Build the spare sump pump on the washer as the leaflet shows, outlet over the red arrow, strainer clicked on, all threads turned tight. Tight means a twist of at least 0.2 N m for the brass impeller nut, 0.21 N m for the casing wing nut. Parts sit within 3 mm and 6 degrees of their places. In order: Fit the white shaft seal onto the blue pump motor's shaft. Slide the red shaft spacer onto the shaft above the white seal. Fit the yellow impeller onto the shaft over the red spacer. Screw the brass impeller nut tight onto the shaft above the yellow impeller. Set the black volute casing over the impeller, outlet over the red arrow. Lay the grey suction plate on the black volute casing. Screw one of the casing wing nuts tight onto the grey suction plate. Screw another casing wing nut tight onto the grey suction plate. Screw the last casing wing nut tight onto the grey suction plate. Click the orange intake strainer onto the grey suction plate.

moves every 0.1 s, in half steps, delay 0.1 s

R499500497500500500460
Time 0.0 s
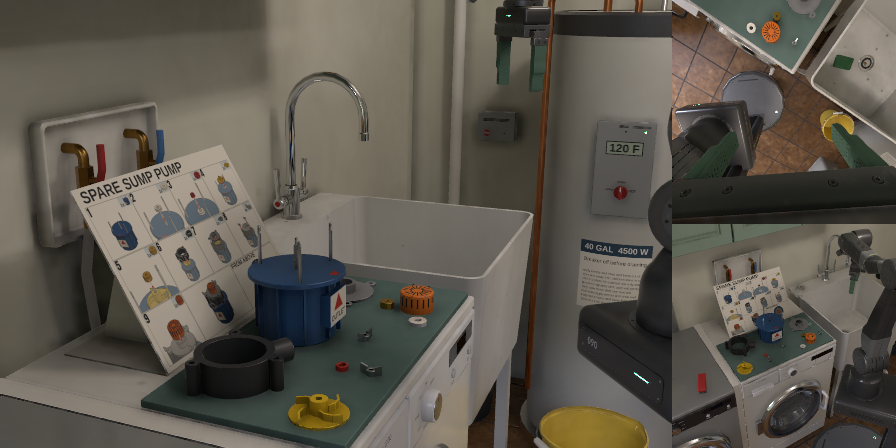C516 R573538600500600500474500597110e636468533

R495510494500498500460
R486526488500496500460
R473548479500492500500
R463568469500486500460
R456580465500484500464
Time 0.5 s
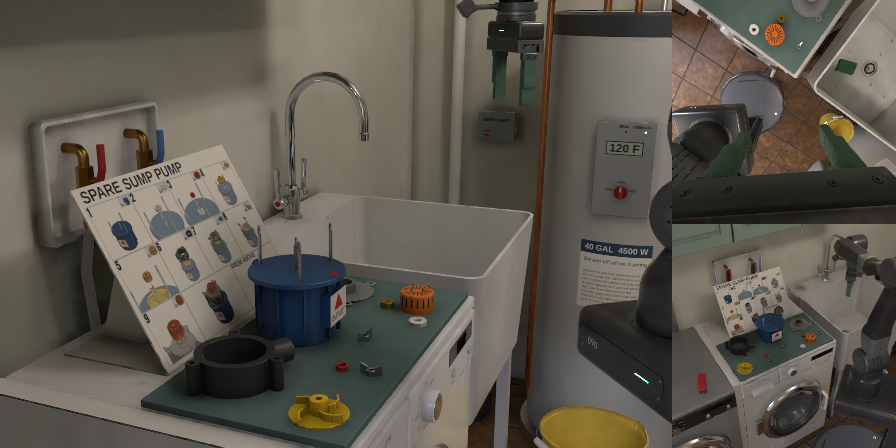C516 R569546597500600500470500595072e635468534

R455584464500484500500
R456584462502484501500
R456582462501486503500
R455582464499486502500
R455584464499484502500
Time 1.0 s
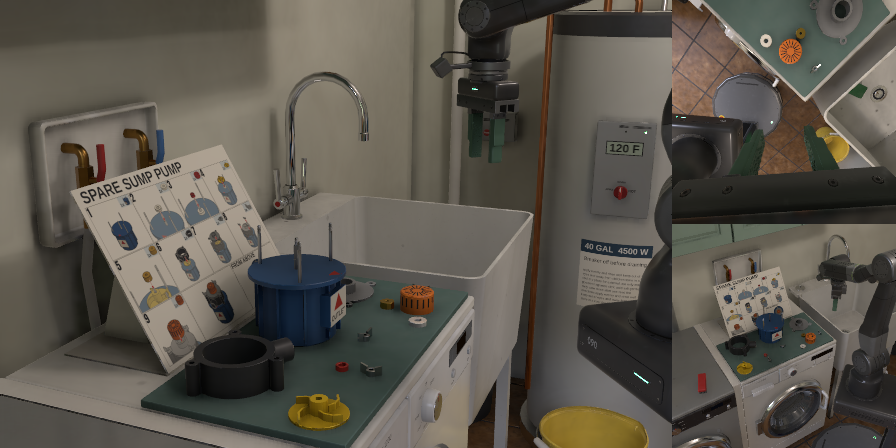C516 R557569587500600500456500590046e626468540

R455584464500484500500
R456582462500484500500
R455582464499484502500
R455584464501484503500
R455584464501486503500
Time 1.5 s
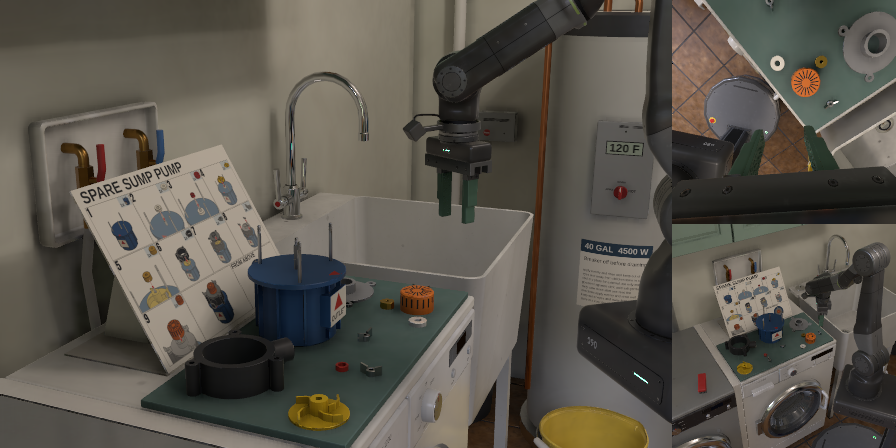C516 R544592578501600500443500582046e606470545

R456582462499486502500
R457582463499484502500
R456582465500484500500
R464568470500488500500
R473550479499490502500
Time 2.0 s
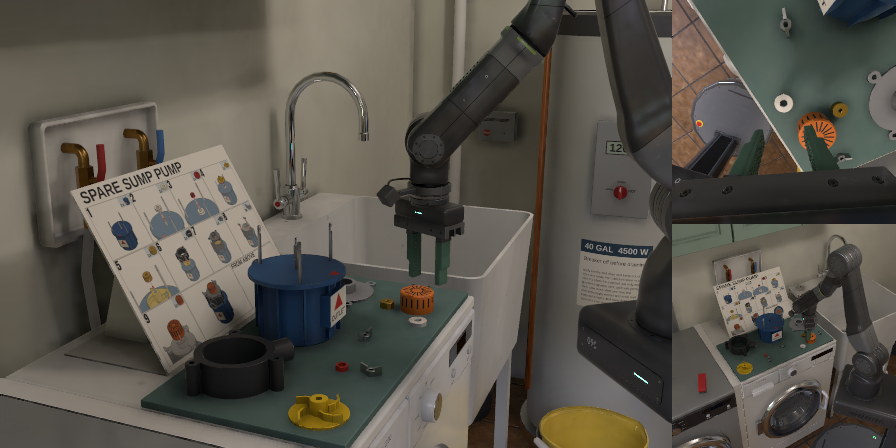C516 R532615568501600500432501573046e581478545

R485528487
hold
R501500498
hold
hold
hold
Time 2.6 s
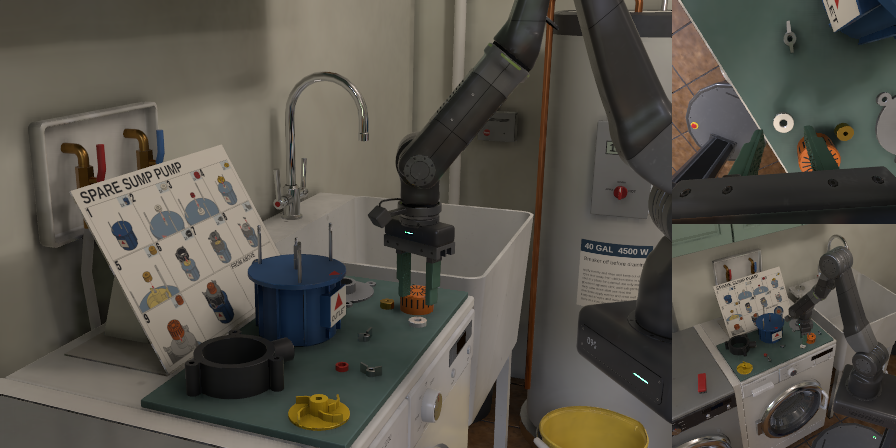C516 R529620566500600500430500571046e573483545

R503498499
hold
R503498499
R503498499
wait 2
R503512499
R503526499
R501536498
R501538498
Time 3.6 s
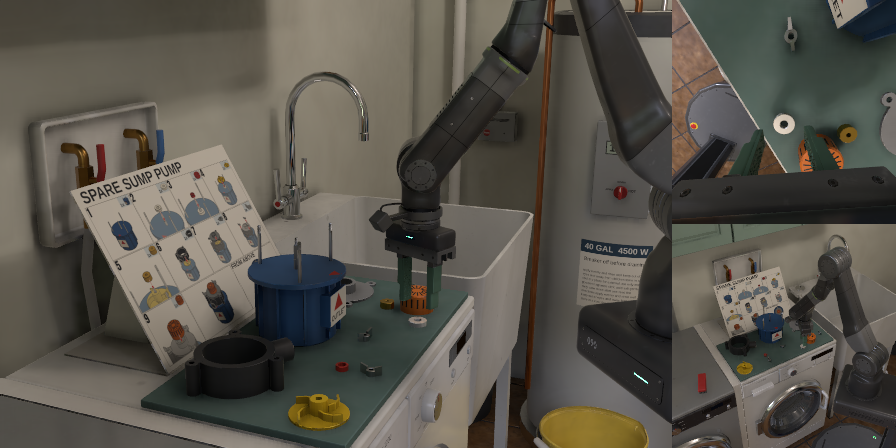C516 R529623566500600500430500571046e571484545

R503532499
R503524499
R501512498
hold
hold
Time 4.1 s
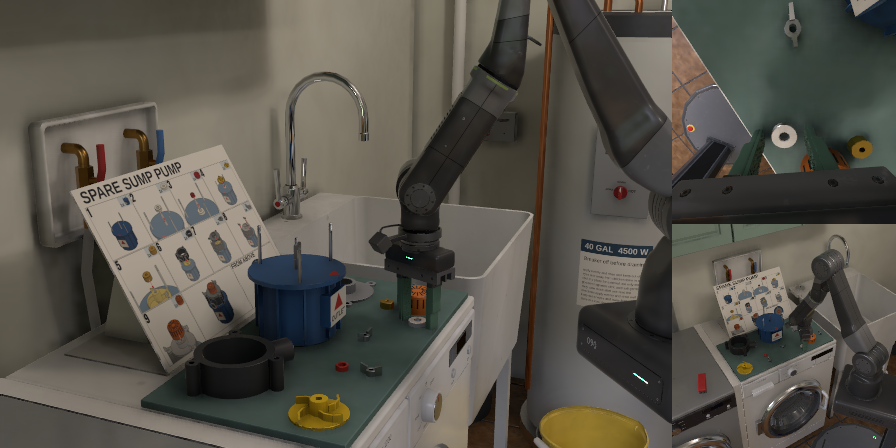C516 R529631566500600500430500571046e564489546

R503498499502500501460
R503498499502500501460
R502498501500500500460
hold
R501500498500500500471
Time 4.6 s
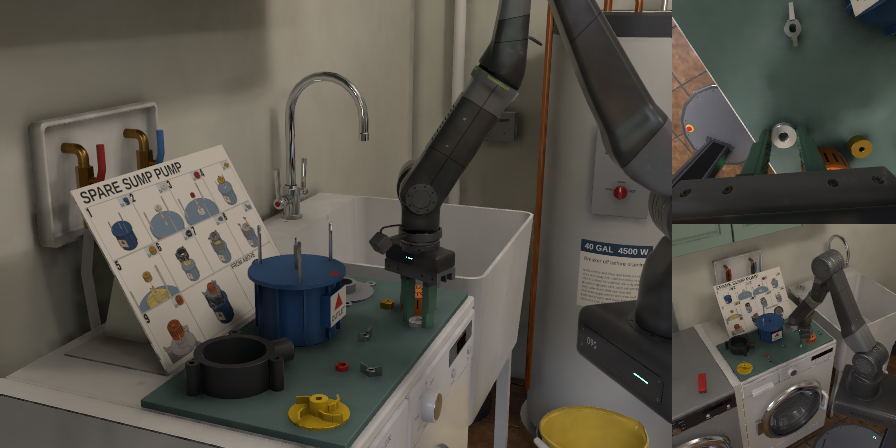C516 R529631566500600500430500571029e564488545

hold
hold
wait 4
R500480500
R496458499
R485434497
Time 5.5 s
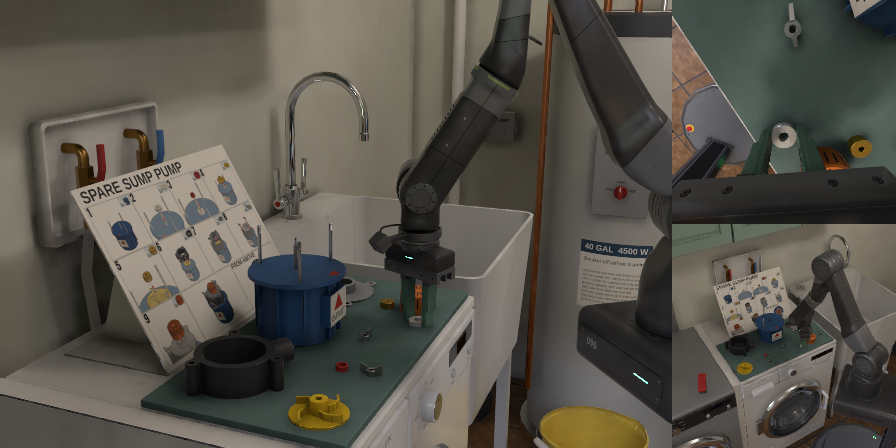C516 R529629566500600500430500571028e566488545

R473418493
R464412492
R461412493
R459410493
R457412492
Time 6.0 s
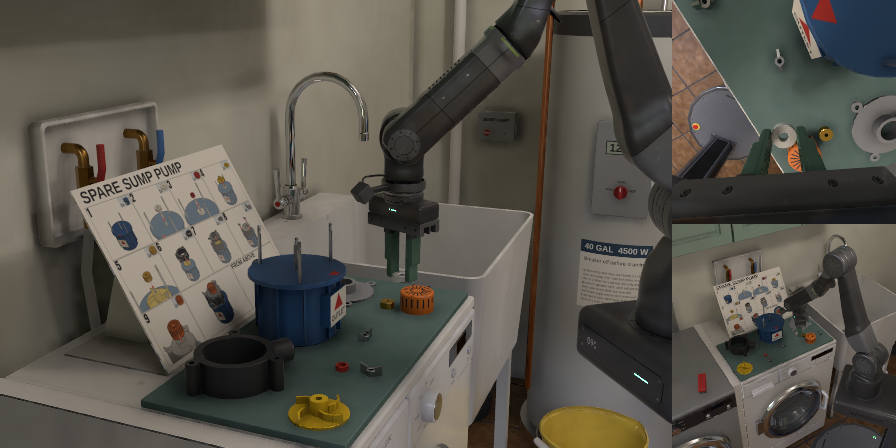C516 R521608564500600500430500571028e578480543

R450418492
R441426491
R428442489
R417460486
R408478485
